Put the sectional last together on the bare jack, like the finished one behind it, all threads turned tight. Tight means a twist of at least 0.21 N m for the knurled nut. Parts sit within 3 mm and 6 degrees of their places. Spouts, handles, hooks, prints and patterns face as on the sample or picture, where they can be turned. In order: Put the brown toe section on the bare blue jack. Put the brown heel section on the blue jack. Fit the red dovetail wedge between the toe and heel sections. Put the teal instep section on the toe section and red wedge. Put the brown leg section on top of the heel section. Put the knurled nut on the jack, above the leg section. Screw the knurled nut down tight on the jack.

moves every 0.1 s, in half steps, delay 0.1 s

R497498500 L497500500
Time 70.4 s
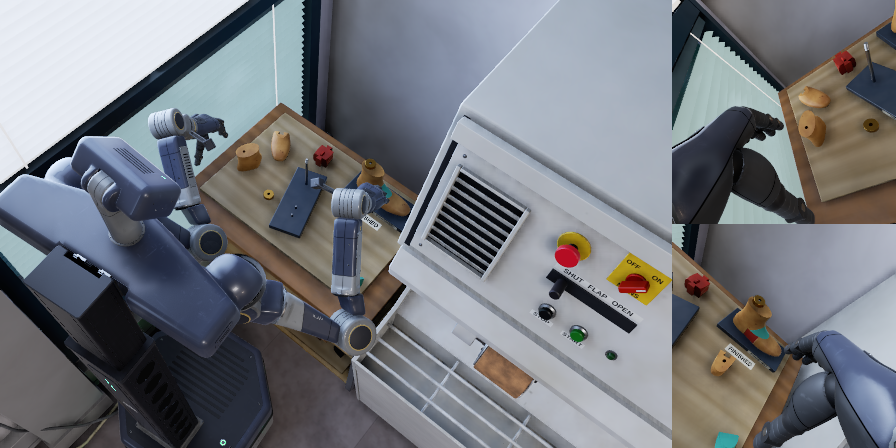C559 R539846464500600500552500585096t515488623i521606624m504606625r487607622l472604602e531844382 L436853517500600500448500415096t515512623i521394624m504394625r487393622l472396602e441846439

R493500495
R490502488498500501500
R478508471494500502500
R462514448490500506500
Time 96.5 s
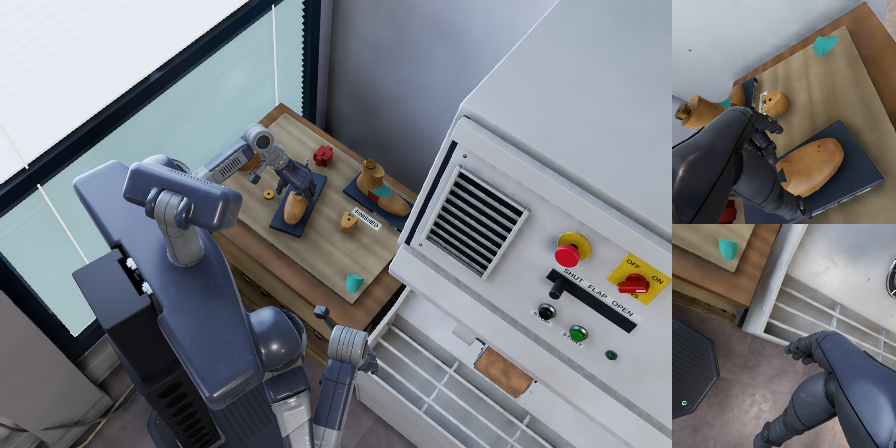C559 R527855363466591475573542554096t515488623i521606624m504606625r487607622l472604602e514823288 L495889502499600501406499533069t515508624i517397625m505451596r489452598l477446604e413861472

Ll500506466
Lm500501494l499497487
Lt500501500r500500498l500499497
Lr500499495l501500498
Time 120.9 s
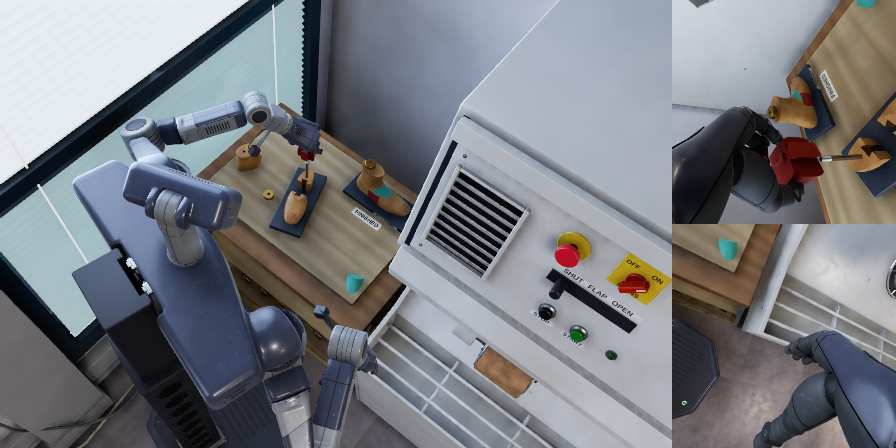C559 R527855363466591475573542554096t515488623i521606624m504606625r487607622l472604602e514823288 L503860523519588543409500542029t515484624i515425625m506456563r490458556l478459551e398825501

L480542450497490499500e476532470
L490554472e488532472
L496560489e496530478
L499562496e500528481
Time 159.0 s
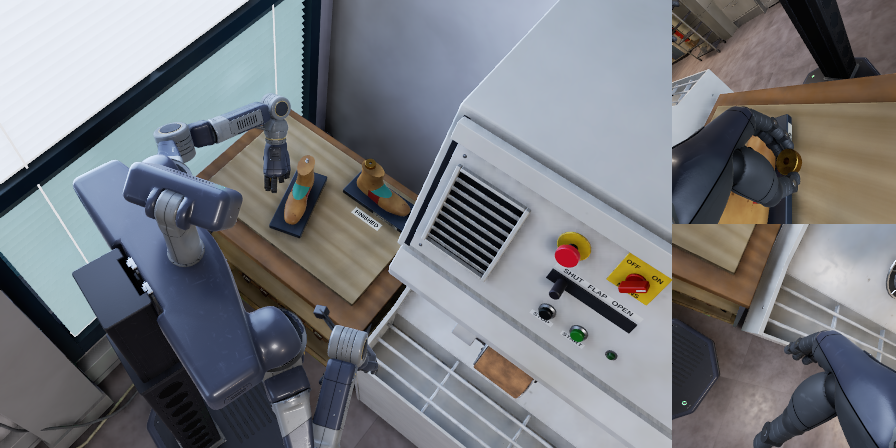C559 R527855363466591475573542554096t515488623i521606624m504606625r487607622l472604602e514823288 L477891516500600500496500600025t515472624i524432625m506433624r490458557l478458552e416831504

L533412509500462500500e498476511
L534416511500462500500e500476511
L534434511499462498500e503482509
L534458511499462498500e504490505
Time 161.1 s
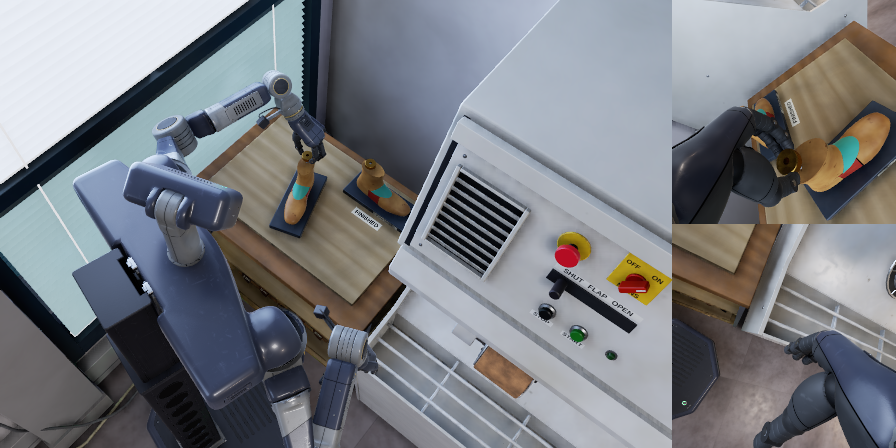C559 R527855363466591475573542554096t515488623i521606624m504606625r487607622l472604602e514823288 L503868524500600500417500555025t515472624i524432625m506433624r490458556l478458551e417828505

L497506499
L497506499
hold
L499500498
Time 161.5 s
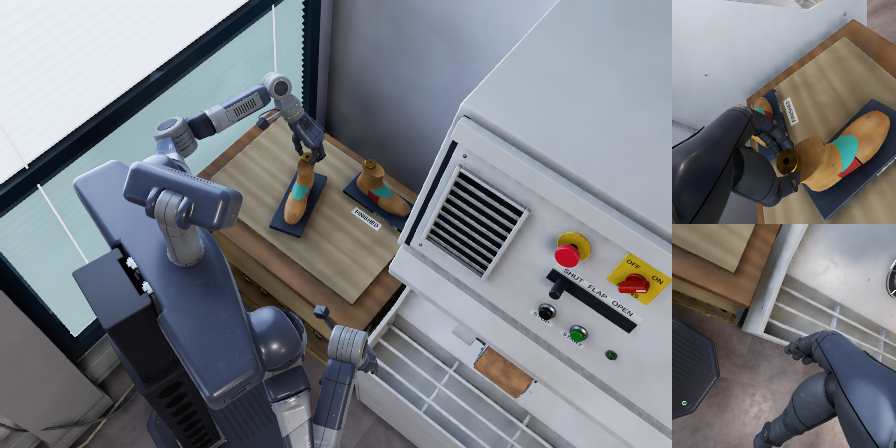C559 R527855363466591475573542554096t515488623i521606624m504606625r487607622l472604602e514823288 L503869524500600500417500555025t515472624i524432625m506433624r490458556l478458551e417829505

hold
hold
L499502498
L499506498
L501506496
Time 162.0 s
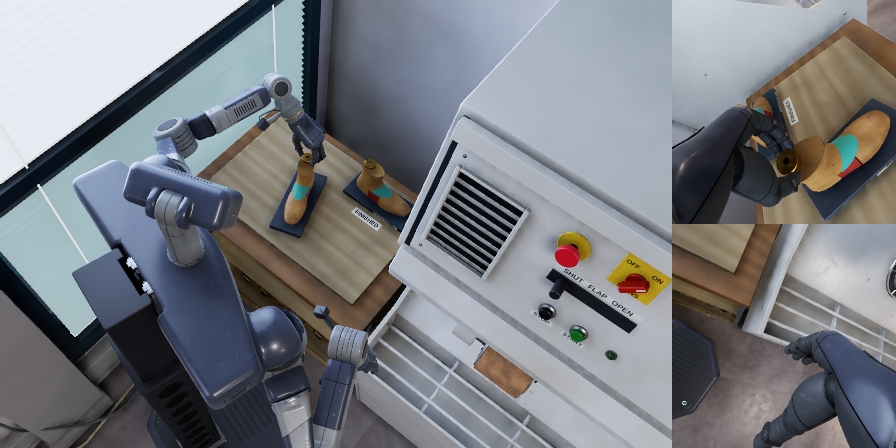C559 R527855363466591475573542554096t515488623i521606624m504606625r487607622l472604602e514823288 L503870524500600500417500555025t515472624i524432625m506433624r490458556l478458551e417829505

L501502496500502500500
L499500498500516500500
L499500498500534500500
L499500498500558500500
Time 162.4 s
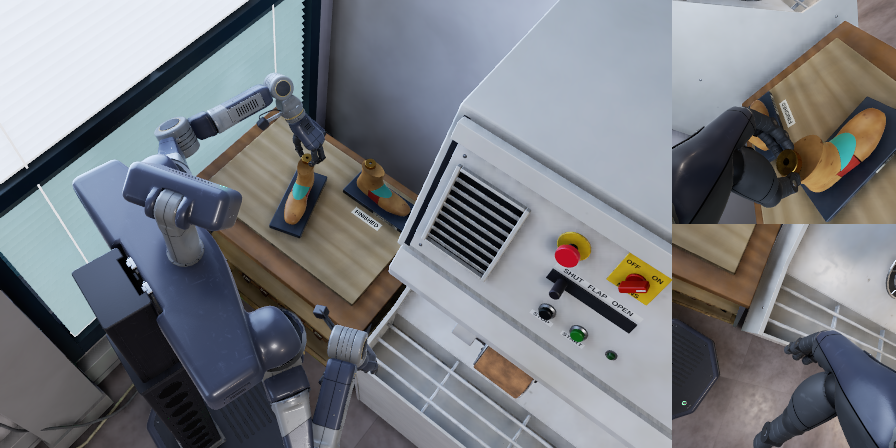C559 R527855363466591475573542554096t515488623i521606624m504606625r487607622l472604602e514823288 L503871524500600500422500563025t515473624i524433625m506434624r490458556l478458551e418829505

L499500498500578500500e575458520
L499500496500588500500
L499500496502588499500
L499500498502574499500
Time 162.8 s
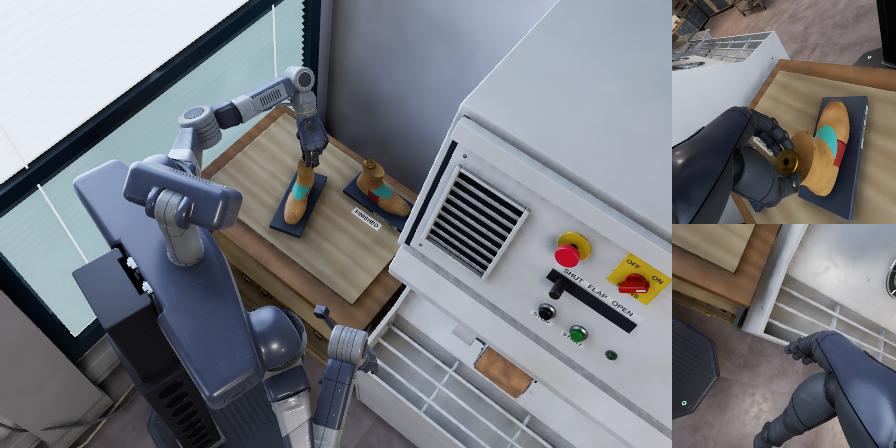C559 R527855363466591475573542554096t515488623i521606624m504606625r487607622l472604602e514823288 L503871524501600500471500596025t516473624i524433625m506434624r490458556l478458551e434821509

L499500498501556502500t500489498i499505499m500504499r500499500
L499500496501528502500t500496500i500502500m500501500
L497498499500502500500t500501500i500499500m500499500r500501500
L497500499500478500500t500501500i500498500m500497500r500501500e479500506
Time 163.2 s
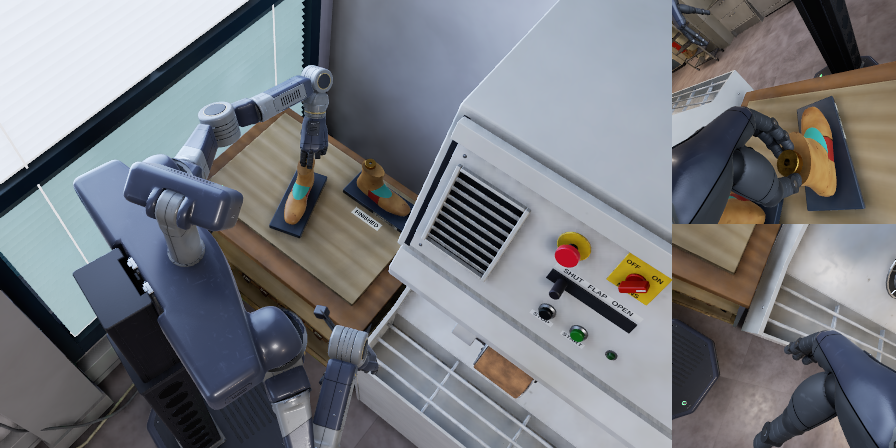C559 R527855363466591475573542554096t515488623i521606624m504606625r487607622l472604602e513823288 L503871524500600500503500600026t516475624i524433625m506434624r490457556l478458551e446816508

L497500499500456500500t500503500i500497500m500496500
L497500499502428499500t500503500i500496500m500496500
L497500499502404499500t500505499i500495500m500495500r500500503l500502503
L496498499499394498500t500504500m500495501r500501503l501503505e392552484
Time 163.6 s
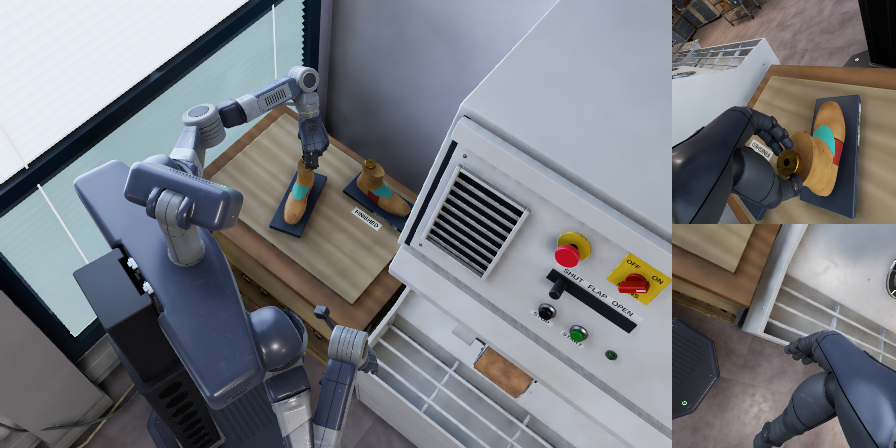C559 R527855363466591475573542554096t515488623i521606624m504606625r487607622l472604602e513823288 L503871524500600501462499592034t516478624i524429625m506429624r490458556l478458551e436820509

L496498499499390498500i500497501r500501507l500501503
L497498499499390498500l501502503
L499498498499392498500i500499500r500500504l501502503e425538463
L501498497499398498500r500500502l501501503e451546458
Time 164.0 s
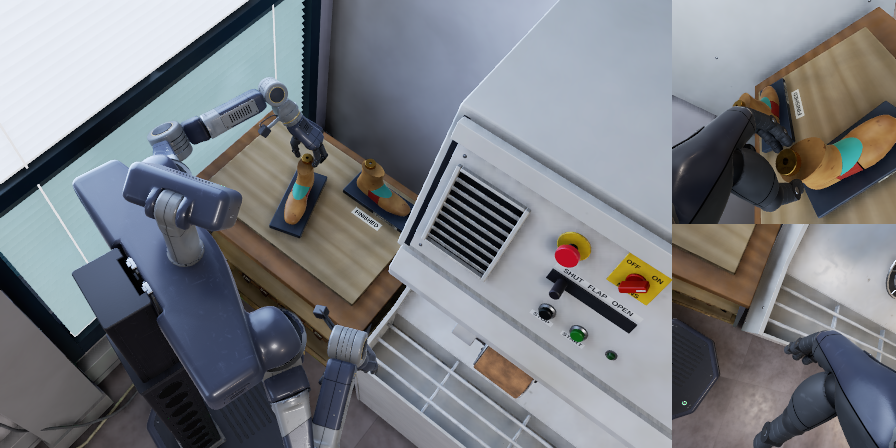C559 R527855363466591475573542554096t515488623i521606624m504606625r487607622l472604602e514823288 L503871524500600501406499533042t515481624i524425626m506425625r490460563l478461556e414832503

L501498497499400498500r500500502
L499498498499400498500e494542466
L499498498500402500500l500500501
L499500498498400501500
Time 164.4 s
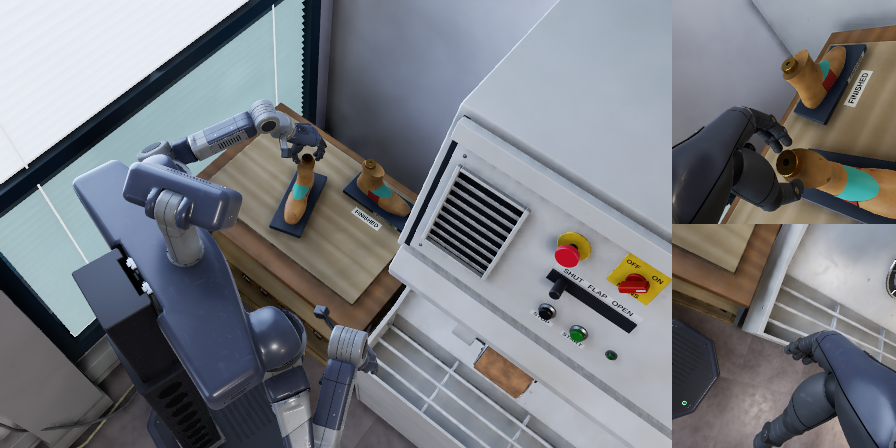C559 R527855363466591475573542554096t515488623i521606624m504606625r487607622l472604602e514823288 L503871524500600500409501458042t516481624i524425625m506425625r490460566l479461558e406841495

L499500498500394500500m500501500
L498500501500404500500t499495500i500505500m500505500l500499501e564516500
L498500501501428502500
L498500501501458502500t500496500i500505500m500505500
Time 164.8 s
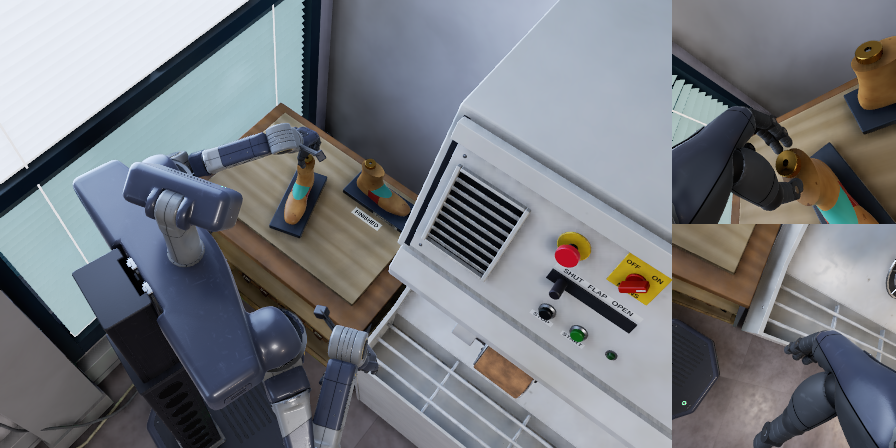C559 R527855363466591475573542554096t515488623i521606624m504606625r487607622l472604602e514823288 L503870524501600500454501411039t515480624i524426625m506427625r490460566l478461559e416847492

L499500498501488502500t500496500i500504500m500505500
L497500499501514502500t500496500i500504500m500505500
L497500499500534500500t500496500i500504500m500505500
L497500499498560501500t500501500i500505500m500500499e451490501
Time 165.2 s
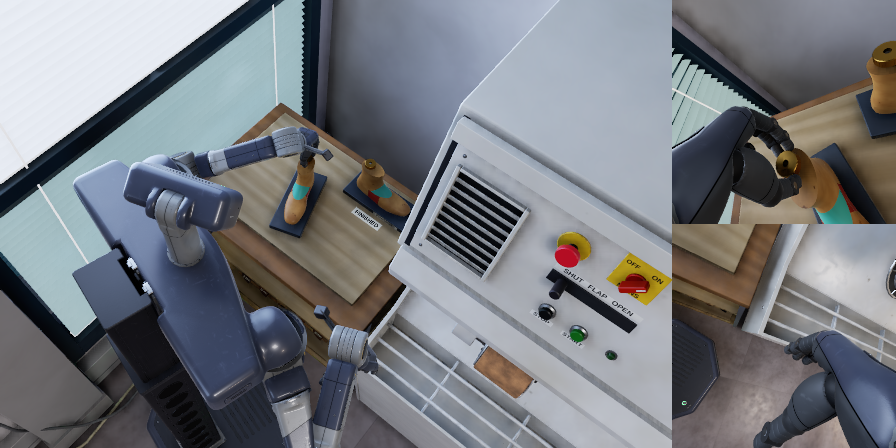C559 R527855363466591475573542554096t515488623i521606624m504606625r487607622l472604602e514823288 L503871524500600501463501407028t515475625i524433625m506433626r490460566l478461560e420847492

L497500499499588503500t500499500i499500500m500502499
L497500499500602500500t500492498i499502499m500505498r500500499l501500499
L497500499499602498500t500485496i499505498m500508498r500500497l501500497
L496500499499600498500t500482495i499508498m500509497
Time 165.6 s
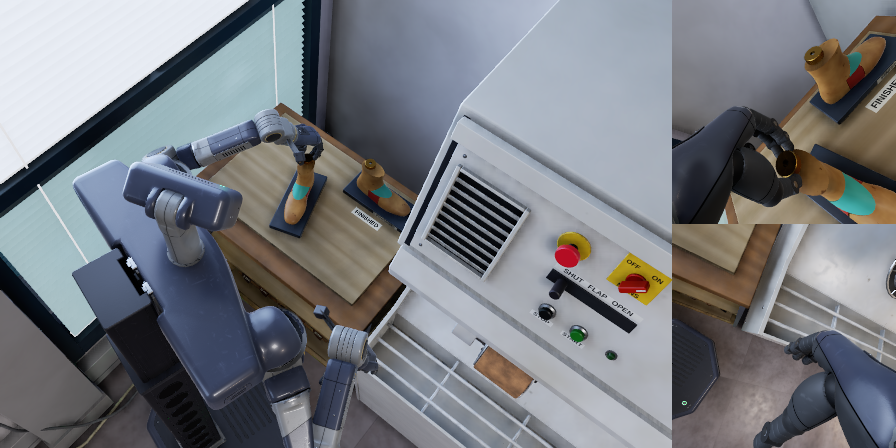C559 R527855363466591475573542554096t515488623i521606624m504606625r487607622l472604602e513823288 L503871524500600500413500450026t516475624i523434625m506434625r490459565l479461559e409844493

L498500501500600500500r500500497l501500497
L498500501500600500500m499510497r500500497
L498500501500604500500l500500498e547456541
L498500501500608500500r500500497l500500498
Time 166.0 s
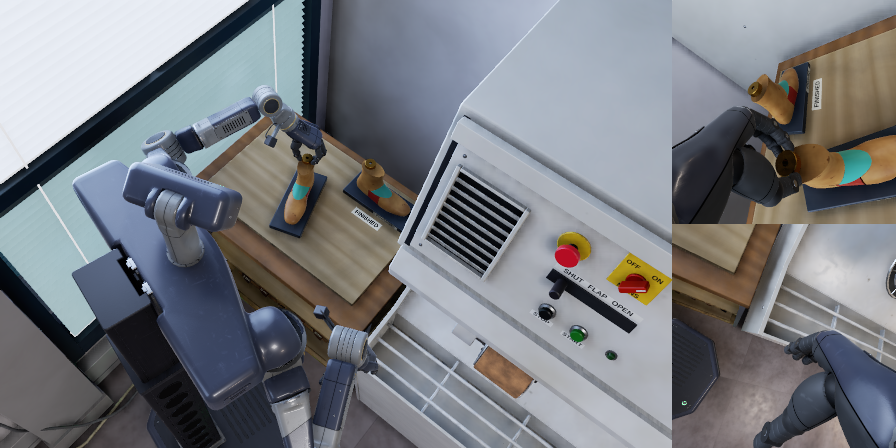C559 R527855363466591475573542554096t515488623i521606624m504606625r487607622l472604602e514823288 L503871524500600501403499524025t516474624i524434625m506434625r490460561l479461556e410836499

L500500500500610500500
L500500500500610500500m500509497r500499497l500499498
L500500500498608501500e611440524
L500498500498602501500
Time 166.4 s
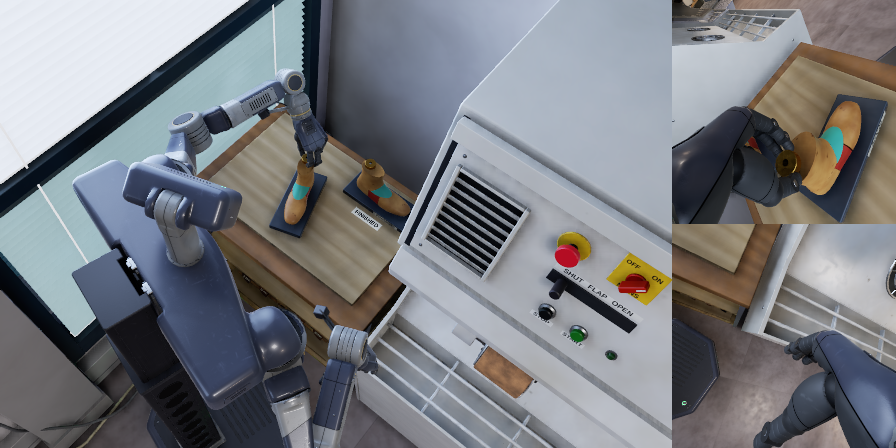C559 R527855363466591475573542554096t515488623i521606624m504606625r487607622l472604602e514823288 L503871524501600501452500588025t517474624i524434625m506434625r490459558l479460553e427826507

L500498500501582502500t498484496r500499498l500499498
L501498497501556502500
L499498498500528500500
L499498498500510500500r499498499l500499500
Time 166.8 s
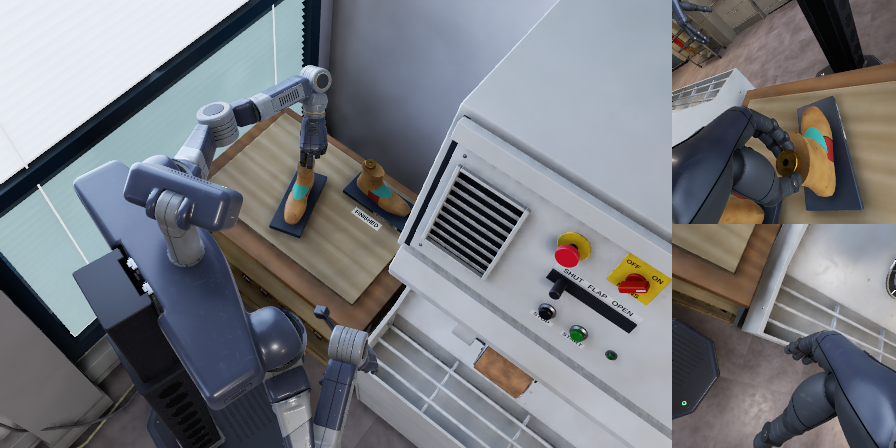C559 R527855363466591475573542554096t515488623i521606624m504606625r487607622l472604602e514823288 L503871524500600500504500600025t517474624i524434625m506434625r490458556l478459551e445817508

hold
hold
L502498499500496500500t498489498i500505499m500506498
L502498499500490500500t500497500i500501500m500501500r500501500
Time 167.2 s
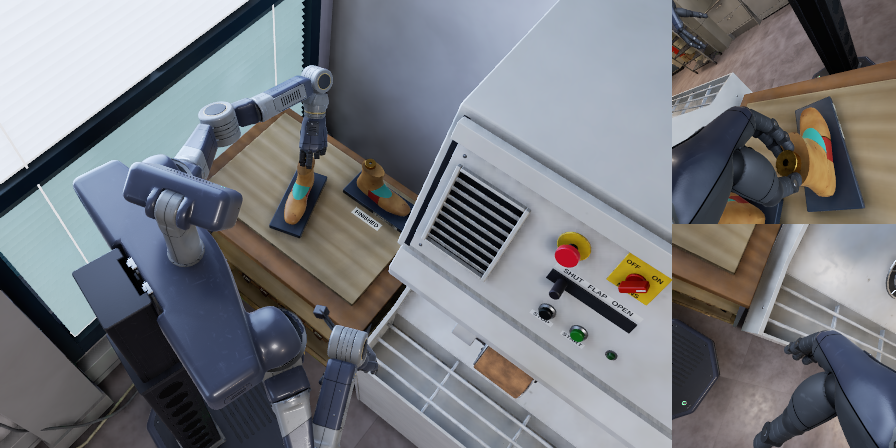C559 R527855363466591475573542554096t515488623i521606624m504606625r487607622l472604602e514823288 L503871524500600500506500600025t516474624i524434625m506434626r489457556l478458551e447816508

L500498500502476499500t500501500i500499500m500499500
L500500500502456499500t500502500i499498500m500498500
L499500498500428500500t500504500i499497500m500497500e427528503
L497500499500404500500t499505500i500495500m500494500r500500501l500501501
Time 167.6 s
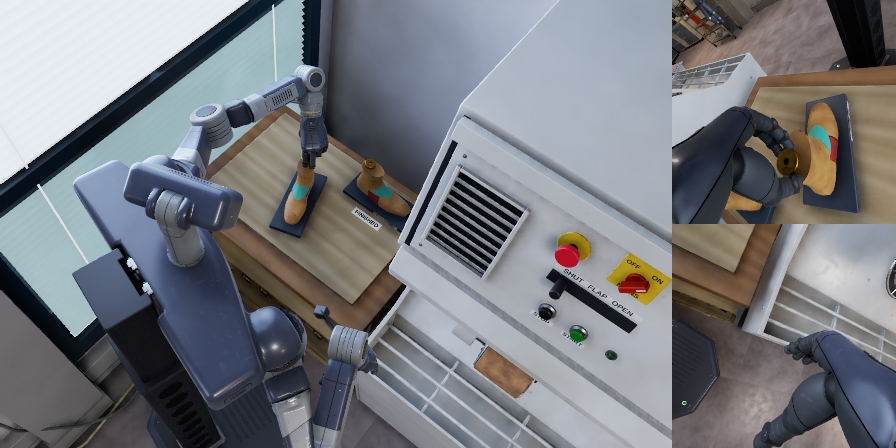C559 R527855363466591475573542554096t515488623i521606624m504606625r487607622l472604602e514823288 L503871524500600501479499598029t517476625i524431626m506432626r490458556l478458551e441819508

L497500499499394498500t499505500i500494500m500493500r500501504l500500503
L497498499499392498500r500501503l500501504e399552473
L497498497499392498500r500501506l501502506
L499498496497392499500t499501500l501502504
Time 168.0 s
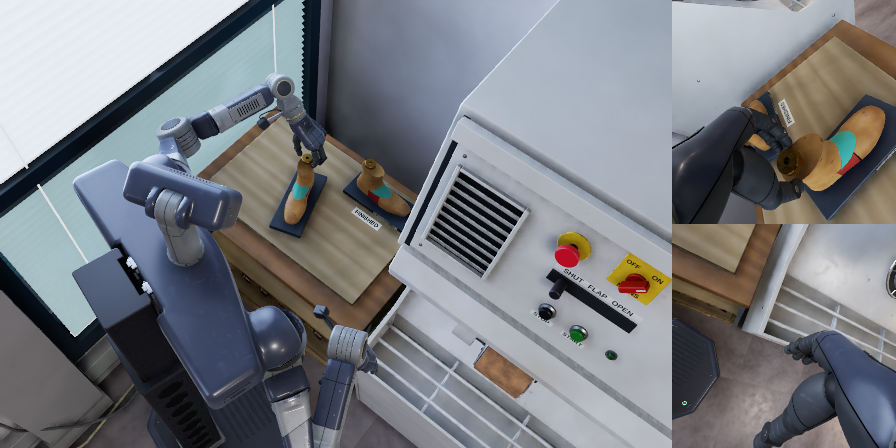C559 R527855363466591475573542554096t515488623i521606624m504606625r487607622l472604602e513823288 L503871525500600501415499552041t516481625i523425626m506424626r490459559l478459555e419829505

L501498496497396499500r500500504l501500502e452550456
L501498497499400498500m500500499r500500502l501500501e476550456
L499498498500402500500r500500502
L499498498500402500500l500501501
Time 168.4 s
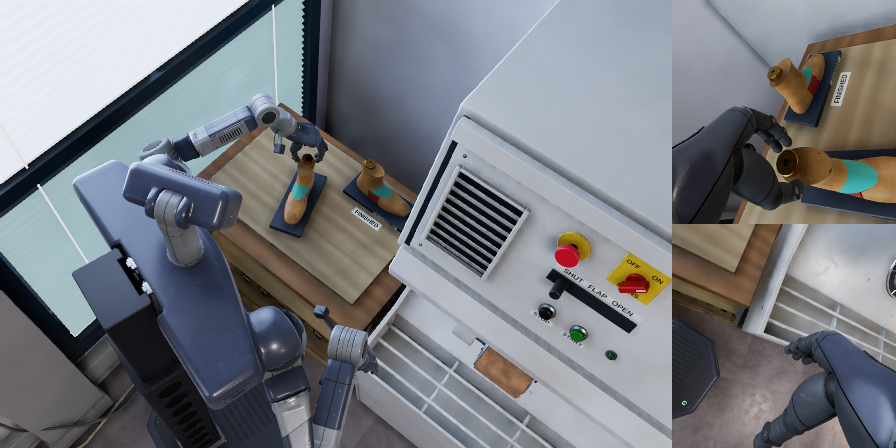C559 R527855363466591475573542554096t515488623i521606624m504606625r487607622l472604602e514823288 L503871524500600500403500476042t515481625i523425626m506424625r490459564l479460558e407840496

L500500500500398500500r500500501
L500500500500394500500t500498500i500502500l500501501
L500498500500406500500t500494500i500506500m500505500e562514501
L497498499501428502500r500500501
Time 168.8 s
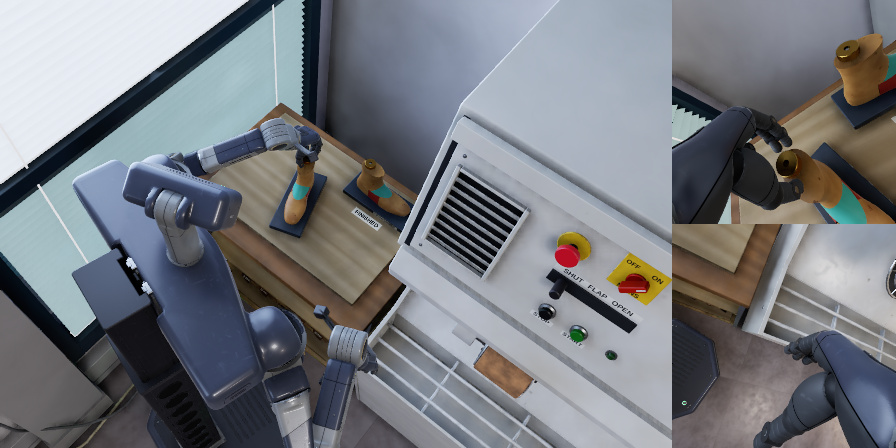C559 R527855363466591475573542554096t515488623i521606624m504606625r487607622l472604602e514823288 L503871524501600500447501415040t515480625i523426626m506424625r490459565l478461559e414847491

L496500499501458502500t500495500i500506500m500505500
L497502499501488502500t500495500i500506500m500505500
L497502499501514502500t500499499i500506499m500505500
L498500501500534500500m500505500
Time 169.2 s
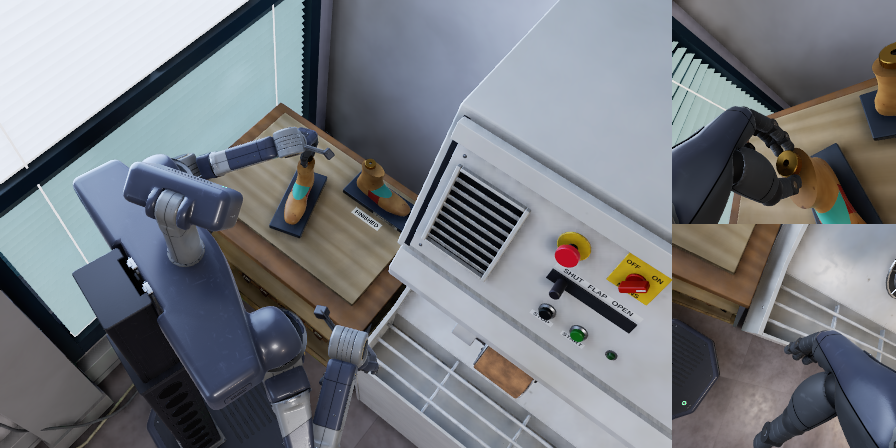C559 R527855363466591475573542554096t515488623i521606624m504606625r487607622l472604602e513823288 L503871524500600501469501405028t515475625i524434626m506432625r490459566l478461560e421848492

L498500501498560501500i500501500m500505500e454492502
L497500499499588503500t500493499i500502499m500501499r500500499
L497500497500602500500t500486497i499506498m500502498r500500497l501499498e442472510
L497500499499602498500t501480495i499509497m500506497
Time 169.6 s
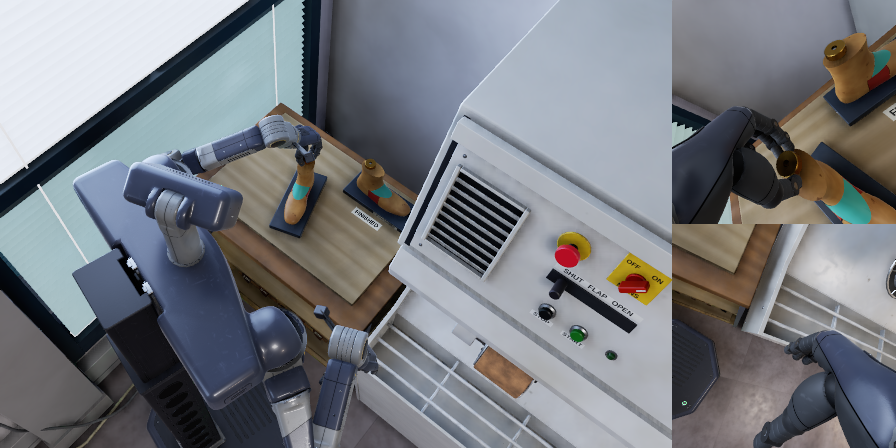C559 R527855363466591475573542554096t515488623i521606624m504606625r487607622l472604602e514823288 L503871524499600500425499434026t516475624i524434625m506434625r490459566l478461559e412846492

L498498501499600498500t501482496r500500497l501499497
L498498501500600500500r500500497
L498498501500600500500r500500497l501500498
L498500501499604498500i498510498r500500497l500500498
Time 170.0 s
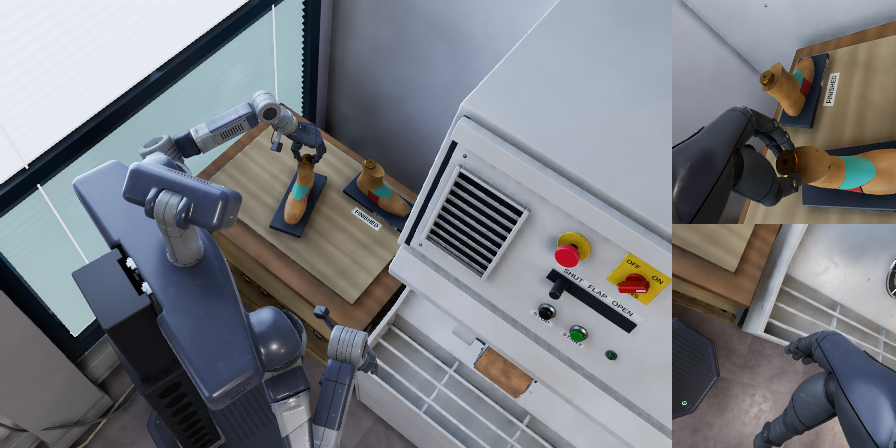C559 R527855363466591475573542554096t515488623i521606624m504606625r487607622l472604602e514823288 L503871524499600500400499505025t516473624i524434625m506433625r490459562l479460556e408838497

L498500501499608498500
L500498500500610500500r500499497l500500498
L500500500500610500500e600440534
L500500500500610500500t500484496r500499498l500499498
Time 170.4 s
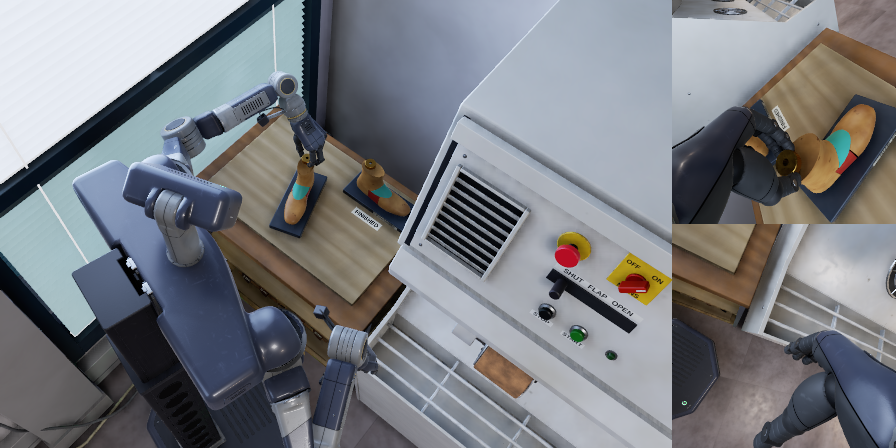C559 R527855363466591475573542554096t515488623i521606624m504606625r487607622l472604602e514823288 L503871524500600501435499576025t516473624i524434626m506433625r490459559l479460554e422829505

L500498500500602500500
L500498500500582500500r500499498
L500498500500556500500t500490497i499507498m500505498r500499499
Lt500498500i500502500m500501500r500500501
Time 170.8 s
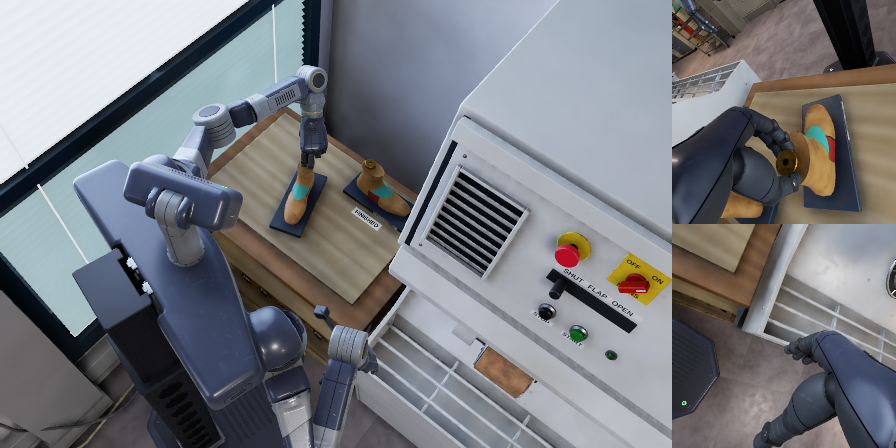C559 R527855363466591475573542554096t515488623i521606624m504606625r487607622l472604602e513823288 L503871524501600500493500600025t516473624i524434626m506433625r490458557l478459552e443818508

L499498498501496502500t500501500i500499500m500499500
L499498498501474502500t500502500i500498500m500498500e476504504
L500500500500452500500t500503500i500497500m500497500
L497500499499422498500t500505500i500493500m500495500r500501501l500501501
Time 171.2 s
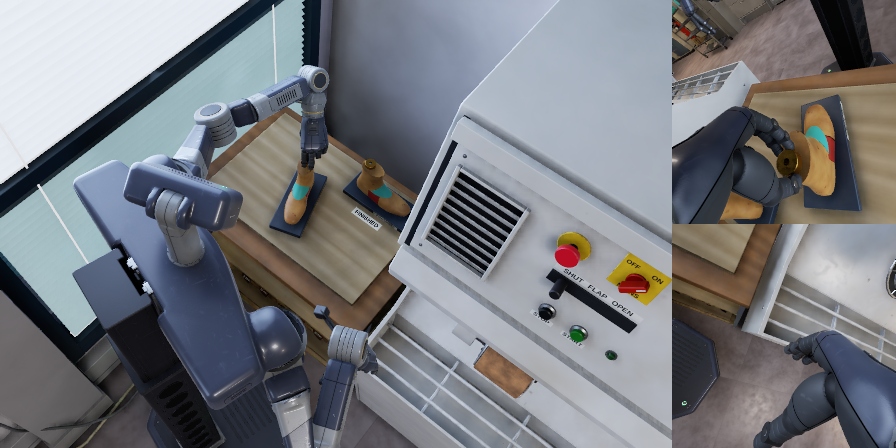C559 R527855363466591475573542554096t515488623i521606624m504606625r487607622l472604602e513823288 L503871524500600501495499600029t516475625i524432626m506431625r490458558l478459552e444818508

L497500499499400498500t499506500i499492499m500494500r500500503l501502503e397552491
L497498499500394500500i500495499m500496500r500500504l501501505
L497498499500392500500r500501503e402550470
L499498498499392498500r500500502l500500503
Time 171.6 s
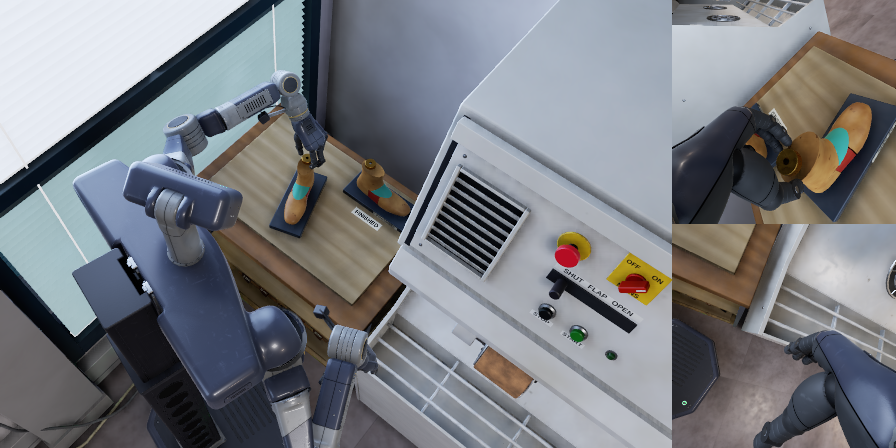C559 R527855363466591475573542554096t515488623i521606624m504606625r487607622l472604602e513823288 L503871525499600501425499566042t515481625i524424625m507425625r490459561l479461556e424828506

L499498496499394498500i500501500r500500502
L499498496499398498500l500500502e454550455
L501498497499400498500r500500502e480552456
L501498497500400500500
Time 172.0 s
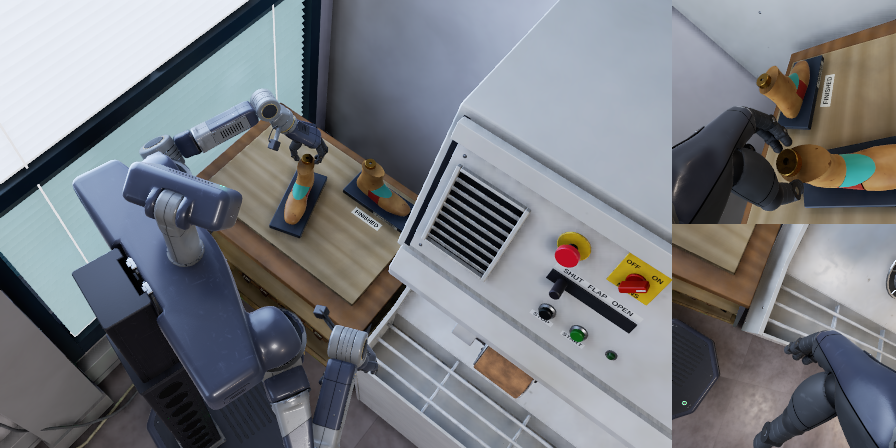C559 R527855363466591475573542554096t515488623i521606624m504606625r487607622l472604602e514823288 L503871524500600500400500491042t515482625i524425625m507425625r490459564l479461559e408838497

L499498498500400500500r500500502
L497500499500398500500r500501501
L497500499500396500500t500497500i500502500m500502500
L500500500500410500500t500495500i500504500m500505500
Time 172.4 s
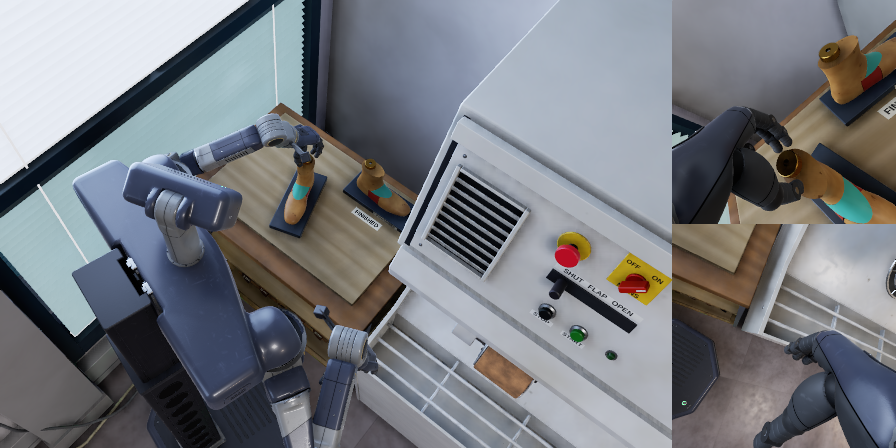C559 R527855363466591475573542554096t515488623i521606624m504606625r487607622l472604602e514823288 L503871524501600500435501424042t515482625i524425625m507425625r490460566l479461559e411847491

L500500500501432502500t500495500i500504500m500505500e552500509
L497502499499464503500t500495500i500504500m500505500
L497500499499494503500t500495500i500504500m500505500
L496500499501520502500t500499500i500504500m500505500
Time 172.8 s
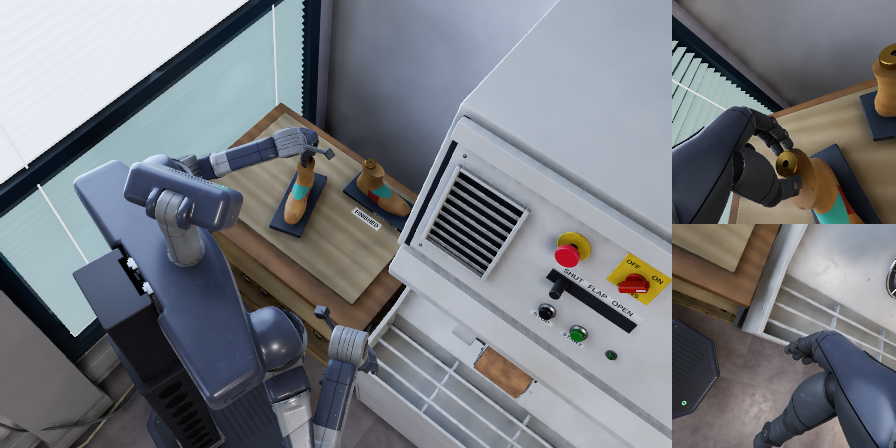C559 R527855363466591475573542554096t515488623i521606624m504606625r487607622l472604602e514823288 L503871524501600500471500404030t515476625i524430625m506431625r490460566l479461559e422849491

L496500501500538500500t500501500i500504500m500505500
L497500499500566500500i500504500m500500499
L499500498500594500500i500504500e441480507
L499500498500602500500t499496499i500501500m500502499
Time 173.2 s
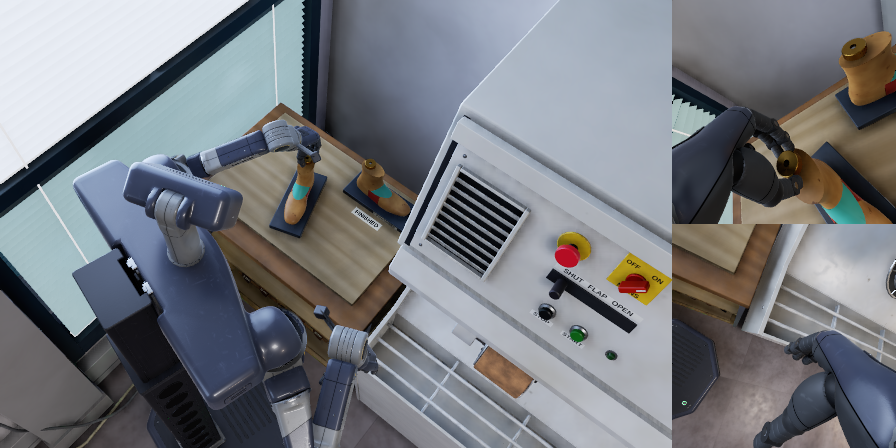C559 R527855363466591475573542554096t515488623i521606624m504606625r487607622l472604602e513823288 L503871524500600500436500423028t516477625i524434625m506433625r490460566l479461559e415849490

L497500499500600500500t500489498i499503499m500506499r500500499l500500499
L497500499500600500500t500484496i499506498m500509498r500500497l500500497
L497500499500600500500t500482495i499508497m499509497l501500497
L497500499500600500500i499509498m499510497r500500497
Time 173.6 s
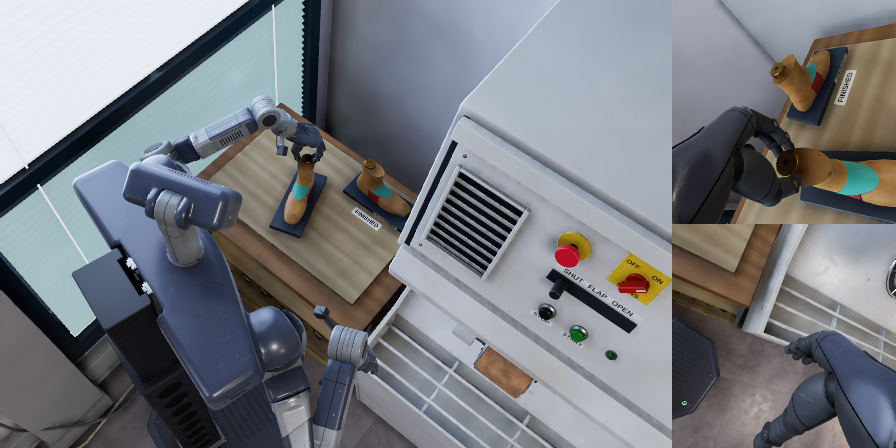C559 R527855363466591475573542554096t515488623i521606624m504606625r487607622l472604602e514823288 L503871524499600501401500489025t516474624i524435625m507434625r491460564l479461557e408841495

L498498501498604501500r500500497l501499498
L498498501498608501500i498509498l500500498
L498500501500610500500r499500497l500500498e587442541
L498500501500610500500l500500498
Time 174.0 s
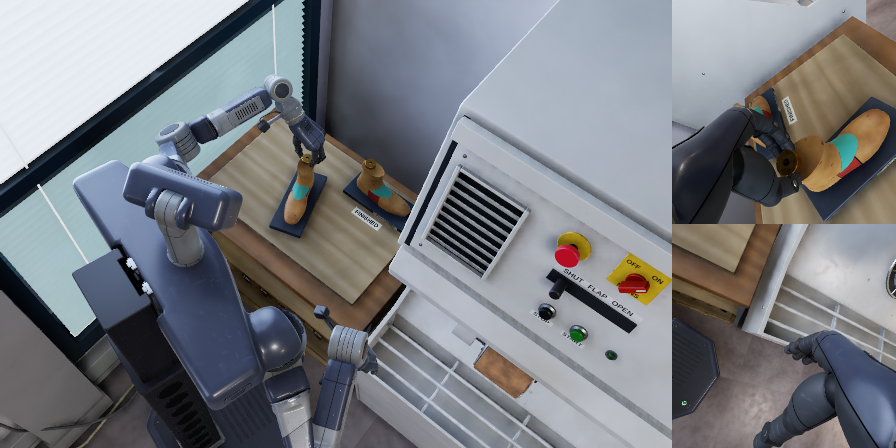C559 R527855363466591475573542554096t515488623i521606624m504606625r487607622l472604602e514823288 L503871524500600501423500564024t516474624i524435626m506435625r491460560l479460555e419832504

L498498501500610500500r500499497l500499498
L500498500500600500500
L500498500501578502500
L500498500501550502500t499484496m500510496r499499499l500499499
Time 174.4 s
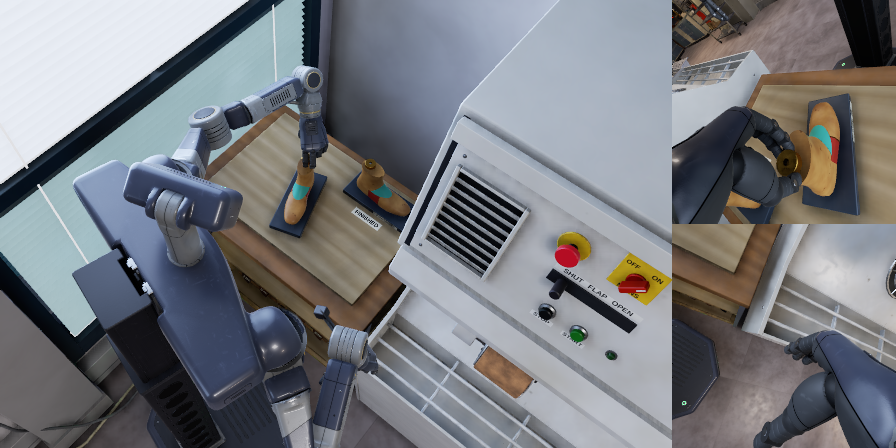C559 R527855363466591475573542554096t515488623i521606624m504606625r487607622l472604602e514823288 L503871524501600500490500599024t517473624i524434626m506435625r490459557l479460552e440820508

L498498501501522502500
hold
Lr500498499
hold
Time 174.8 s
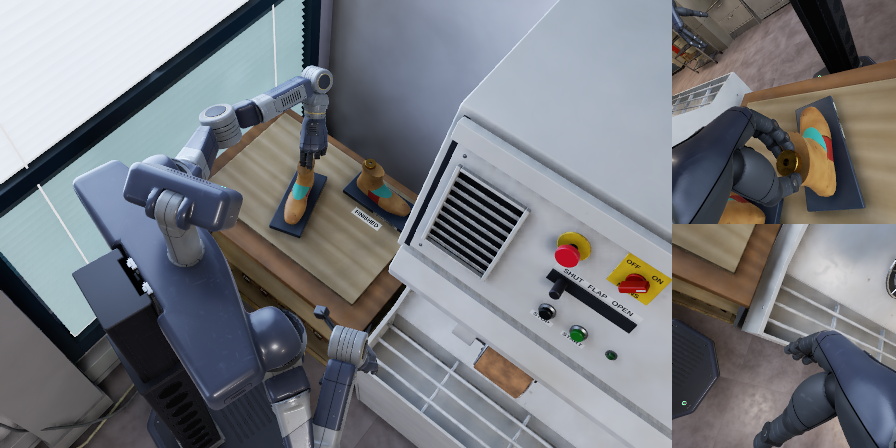C559 R527855363466591475573542554096t515488623i521606624m504606625r487607622l472604602e513823288 L503871524501600500505500600024t516474624i524434626m506435625r490459557l478459552e447817507

Lt499491498i499505499m500506498r500499500
L500498500500496500500t500499500i500501500m500501500r500501500e499492503
L500498500500484500500t500501500i500499500m500499500
L498498501501468502500t500502500i500497500m500498500r500501500
L497500499500446500500t500504500i500497500m500497500
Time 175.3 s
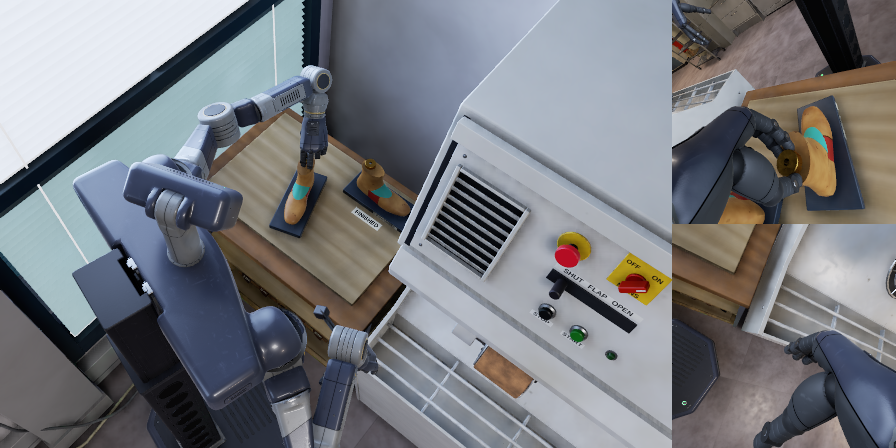C559 R527855363466591475573542554096t515488623i521606624m504606625r487607622l472604602e513823288 L503871524501600500503500600026t516475625i524433626m506434626r490458556l478459551e446817508

L497500499502418499500t500507500i500493500m500493500r500501502l500501501
L497498499500398500500t499505500i500493500m500493500r500500504e396552489
L497498497499392498500t499503500r500501503l501502505
L497500497499392498500r500501506l501501504
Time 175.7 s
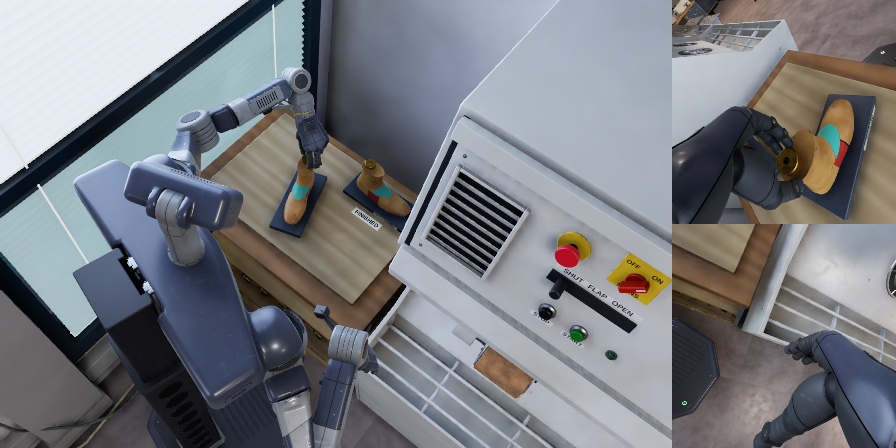C559 R527855363466591475573542554096t515488623i521606624m504606625r487607622l472604602e513823288 L503871525500600501454499589038t516480625i524427626m506428626r490459558l478459552e428826507

L499498498499392498500i500500499e418546462
L501498497500394500500r500500504l500500502
L501498496499398498500r500500502
L501498496499402498500r500500502l500500502
